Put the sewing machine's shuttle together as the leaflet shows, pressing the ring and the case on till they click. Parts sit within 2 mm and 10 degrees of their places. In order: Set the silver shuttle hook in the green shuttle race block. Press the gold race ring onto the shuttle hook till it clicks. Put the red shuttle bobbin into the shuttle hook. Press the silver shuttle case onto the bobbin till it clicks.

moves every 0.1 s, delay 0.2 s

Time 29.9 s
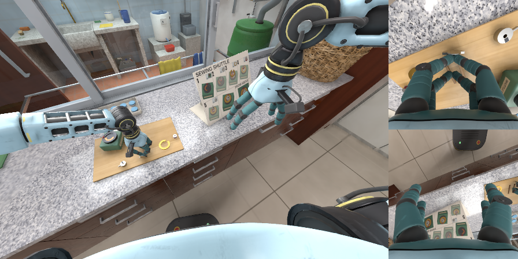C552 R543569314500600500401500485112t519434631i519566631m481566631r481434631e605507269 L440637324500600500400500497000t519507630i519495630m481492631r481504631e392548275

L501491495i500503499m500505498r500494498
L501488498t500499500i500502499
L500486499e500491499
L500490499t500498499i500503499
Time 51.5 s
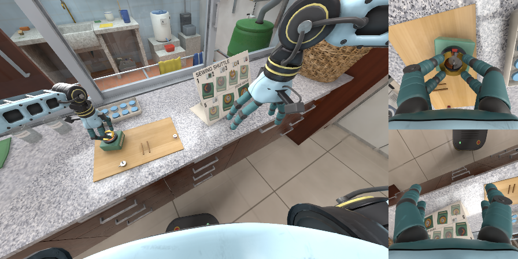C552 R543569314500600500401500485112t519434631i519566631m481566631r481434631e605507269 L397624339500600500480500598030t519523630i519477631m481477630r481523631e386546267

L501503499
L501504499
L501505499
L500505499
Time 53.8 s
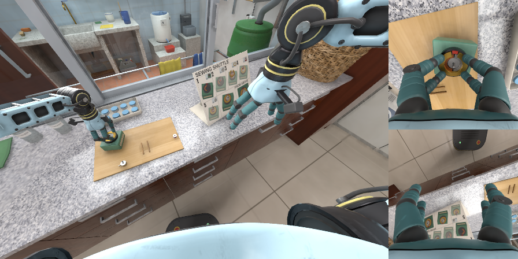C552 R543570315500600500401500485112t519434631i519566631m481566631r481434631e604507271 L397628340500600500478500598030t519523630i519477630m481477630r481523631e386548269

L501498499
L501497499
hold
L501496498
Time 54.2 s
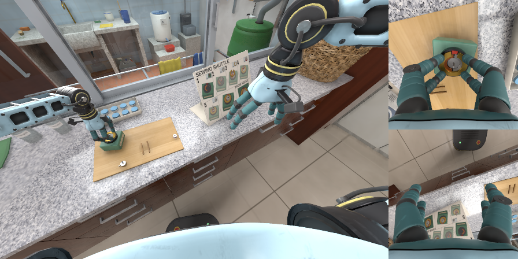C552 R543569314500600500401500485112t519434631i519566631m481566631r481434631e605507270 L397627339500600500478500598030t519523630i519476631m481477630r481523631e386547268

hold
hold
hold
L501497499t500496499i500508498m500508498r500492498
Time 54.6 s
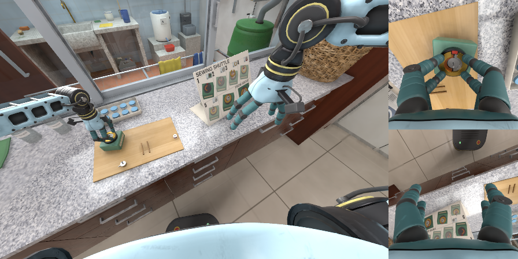C552 R543569314500600500401500485112t519434631i519566631m481566631r481434631e605507269 L397627339500600500478500598030t519523630i519477631m481477630r481523631e386547267

Lt500505501i500497500m500497500r500503500
Lt499511501i500490501m500489501r500511501
Lt499512501i500488501m500487501r500512501
Li500490500m500490500r500510500
Lt500503500m500495500
hold
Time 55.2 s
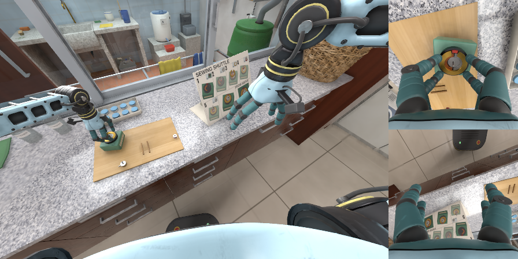C552 R543569314500600500401500485112t519434631i519566631m481566631r481434631e605507269 L397627339500600500478500598041t519529631i519472631m481472631r481528631e386547267

hold
hold
L501498498
L500497498
L500495499e501496500
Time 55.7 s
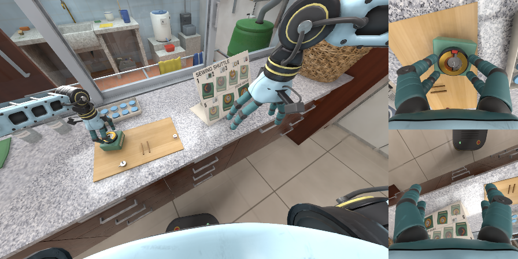C552 R543569314500600500401500485112t519434631i519566631m481566631r481434631e605507269 L397627339500600499478501598054t518535631i519465631m481465631r481535631e386547267

L500492499e501494500
L501490499
L504488499
L510487500t500494500i500506500m500506500r500494500
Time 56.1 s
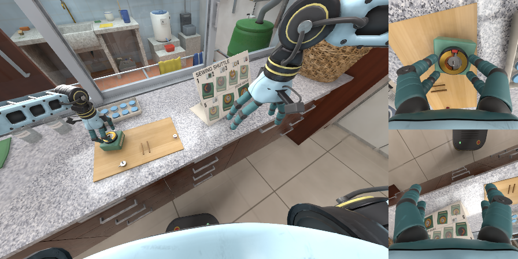C552 R543570314500600500401500485112t519434631i519566631m481566631r481434631e605507269 L397625339500600500478500598054t518535631i519465631m481465631r481535631e386546267

L524488502500499500500t500497500i500502500m500502500r500498500
L539491504t500495499i500507499m500507499r500493499
L554494507500499500500t500495500i500504500m500504500r500496500
L564497508500498500500t500495500i500505500m500505500r500495500
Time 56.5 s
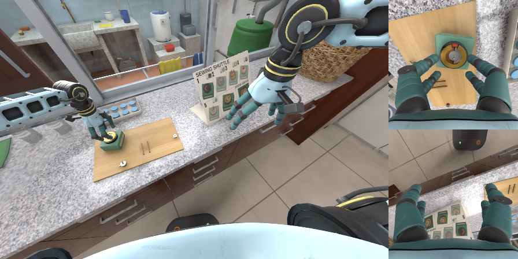C552 R543570314500600500401500485112t519434631i519566631m481566631r481434631e605507269 L400622340500600500478500598047t518531631i519467631m481468631r481532631e387544267

L569502509t500496500i500504500m500505500r500496500
L571506508500497499500t500496500i500504500m500505500r500496500e531498529
L570511508500497499500i500504500m500504500r500496500
L570514508501497499500t500497499i500504499m500504499r500496499
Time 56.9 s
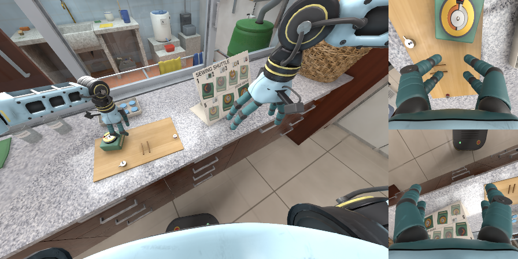C552 R543570314500600500401500485112t519434631i519566631m481566631r481434631e605507269 L417620342500600500476500597039t518527631i519472631m481472631r481528631e393543275

L569516508501497500500t500493498i500511497m500511497r500489497
L569517508501497500500t500498500i500502500m500503500r500498500
L569517508501497499500t500496499i500506499m500507498r500494499
L568517508501497499500t500504502i500496502m500495502r500504502
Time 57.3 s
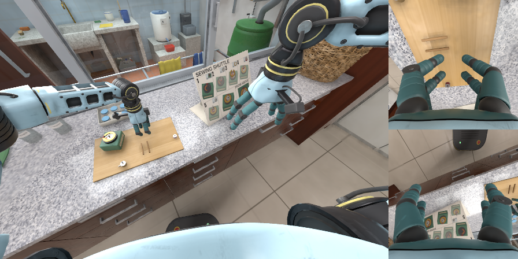C552 R543569314500600500401500485112t519434631i519566631m481566631r481434631e605507269 L444625346500600499473500596028t518522630i519477630m481478630r481523630e405544285

L563516507501497499500t500503501
L555514506
L542511504501498499500
L528507503m500499500
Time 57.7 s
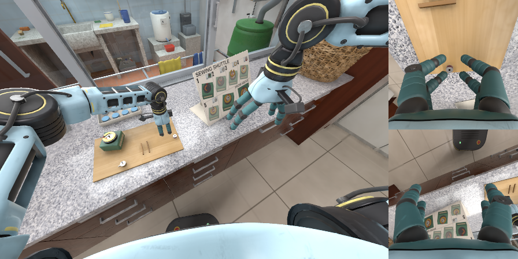C552 R543569314500600500401500485112t519434631i519566631m481566631r481434631e605507269 L464630349500600499470501595025t518521631i519480630m481481630r481520630e422549293

L514504501
L505501500
hold
L499499499500500500500
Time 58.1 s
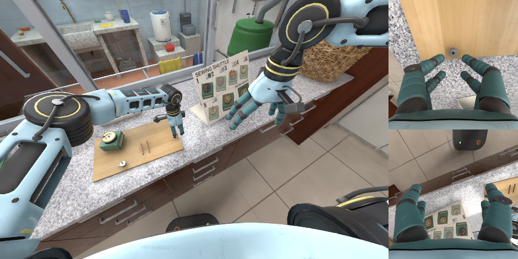C552 R543570314500600500401500485112t519434631i519566631m481566631r481434631e604507269 L478634351500600499468501595030t518523631i519477631m481477631r481523631e431553295

hold
hold
hold
hold
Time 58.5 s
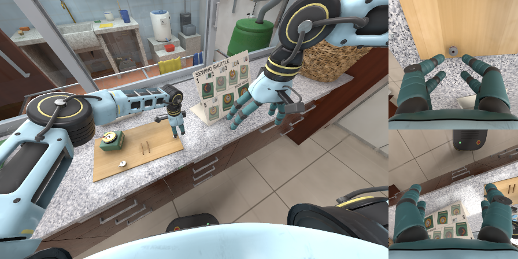C552 R543570314500600500401500485112t519434631i519566631m481566631r481434631e605507269 L479634351500600500467500595030t518523631i519477631m481477631r481523631e432553295

hold
L497500499
hold
hold
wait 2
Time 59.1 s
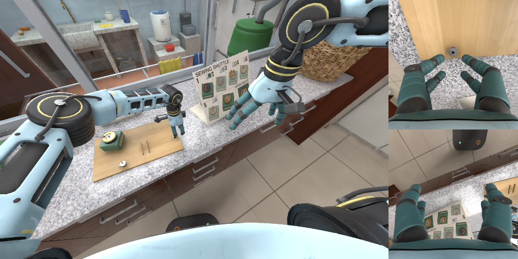C552 R543570314500600500401500485112t519434631i519566631m481566631r481434631e605507269 L478634351500600500467500595030t518523631i519477631m481477631r481523631e432553295

L499504498
L499509498
L499512498
L499512499
L499512499
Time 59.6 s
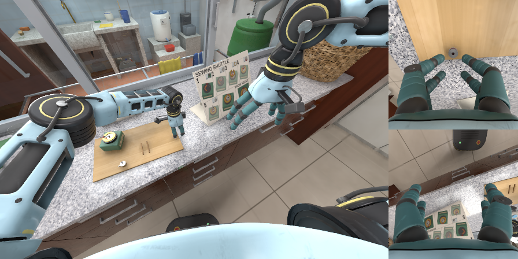C552 R543570314500600500401500485112t519434631i519566631m481566631r481434631e605507269 L478636351500600499467501595030t518523631i519477631m481477631r481523631e432554295

L500511499
L500509498
L500507498
L499504498
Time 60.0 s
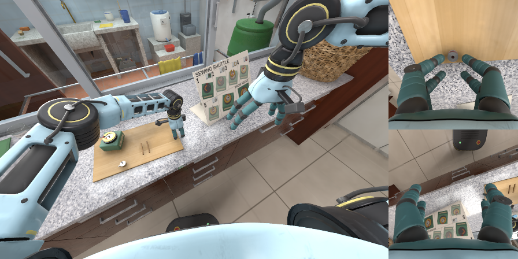C552 R543570314500600500401500485112t519434631i519566631m481566631r481434631e605507269 L478640351500600499467501595030t518523631i519477631m481477631r481523631e433556295

hold
L499500499
Lt500495500i500505500m500505500r500495500
hold
Lt500495500i500505500m500505500r500495500
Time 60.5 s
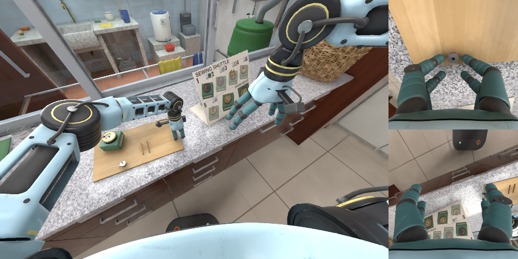C552 R543570314500600500401500485112t519434631i519566631m481566631r481434631e605507269 L478642351500600500467500595030t518523631i519477631m481477631r481523631e434557295

Lt500495500i500505500m500505500r500495500
Lt500495500i500505500m500505500r500495500
Lt500495500i500505500m500505500r500495500
Lt500501500i500500499m500505500r500495500
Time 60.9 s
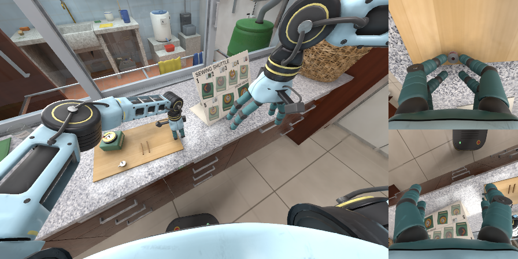C552 R543570314500600500401500485112t519434631i519566631m481566631r481434631e605507269 L478642351500600500467500595019t518517631i519482631m481482631r481518631e434558295

Lt500501499i500500499m500505500r500495500
Lm500505500r500495500
Lm500505500r500495500
Lm500505500r500495500
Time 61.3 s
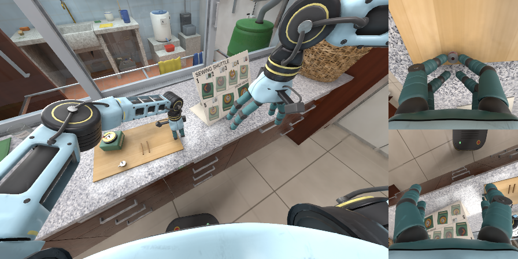C552 R543570314500600500401500485112t519434631i519566631m481566631r481434631e605507269 L478642351500600500467500595018t518516632i519482632m481487631r481513631e434558295

Lm500505500r500495500
Lt500498500i500504499m500503499r500497499
Lt500494498i500510496m500508495r500492495
Lt500490496i500516494m500514492r500486492
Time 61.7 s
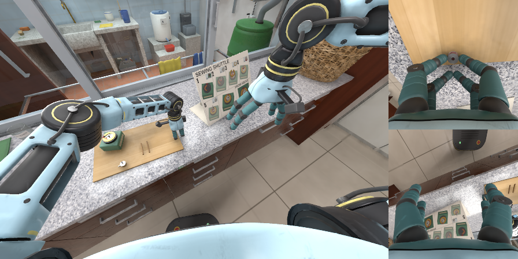C552 R543570314500600500401500485112t519434631i519566631m481566631r481434631e605507269 L478642351500600500467500595019t518517631i519482631m481493631r481507631e434558295

Lt500490496i500516494m500514492r500486492
Lt500490496m500514493r500486493
L499497498
L499494498t500494498i500510497m500509496r500491496
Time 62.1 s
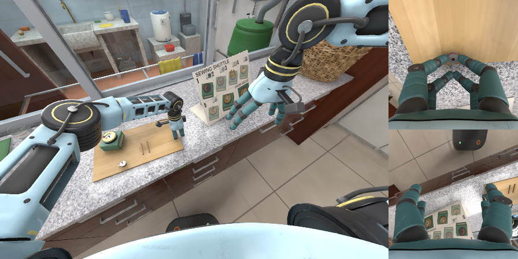C552 R543570314500600500401500485112t519434631i519566631m481566631r481434631e605507269 L478642351500600500467500595015t518515630i519484630m481494630r481506630e434558295

L499490499t500497499i500506498m500505498r500495498
L499486499
L499484499
L499483498
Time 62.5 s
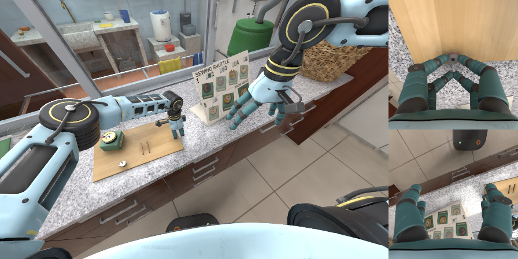C552 R543570314500600500401500485112t519434631i519566631m481566631r481434631e605507269 L478640351500600500467500595016t518515630i519483631m481494630r481506630e433557295

L499485499
L499488498
hold
L499496499
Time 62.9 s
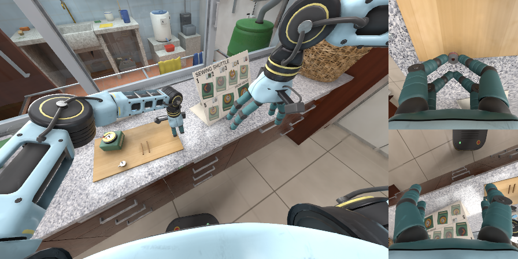C552 R543570314500600500401500485112t519434631i519566631m481566631r481434631e605507269 L478636351500600500468500595016t518516630i519483631m481494630r481506630e432554295

hold
hold
hold
L495498498
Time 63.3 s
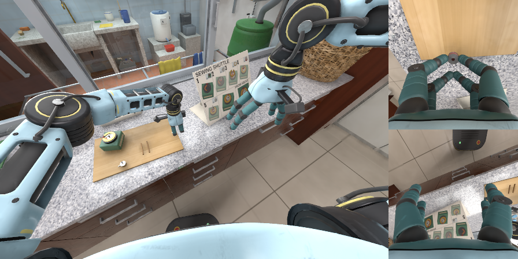C552 R543570314500600500401500485112t519434631i519566631m481566631r481434631e605507269 L478633351500600500467500595016t518516630i519483631m481494630r481506630e432553295

L490497497
L480495496
L471493495e478489495
L458489494500499500500
